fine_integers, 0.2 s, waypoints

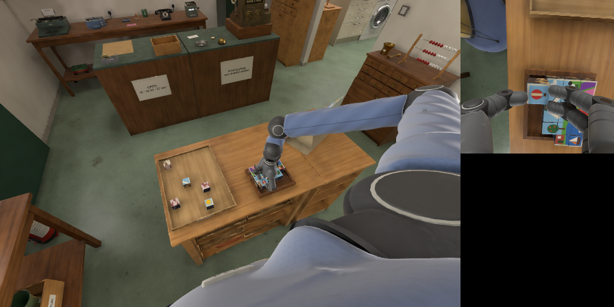R 496 -443 102, 0 0 -100, 99 -11 0, 32, tips 0 -27 159, 15 27 160, -15 27 160. Base. Head -28 50. Camera 123 -46 959, 56 -30 -77, -47 -88 0
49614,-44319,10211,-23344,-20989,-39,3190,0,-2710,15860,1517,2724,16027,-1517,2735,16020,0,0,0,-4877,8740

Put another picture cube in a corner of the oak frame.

49220,-44731,9360,-23458,-21086,-134,1742,0,-2187,15622,1517,2284,15857,-1517,2295,15851,2,-1,0,-4866,8739
